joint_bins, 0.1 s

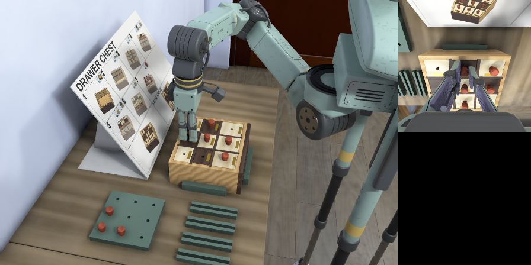R joints 51 108 -63 124 -60 101 -101, 557 95 99, 0 0 -100, 0 -100 0, 14. Torso joints 578. Base. Camera 383 802 720, 16 -74 -65, -98 -21 0

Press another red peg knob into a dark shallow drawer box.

128 128 128 128 128 128 128 16 128 128 128 128
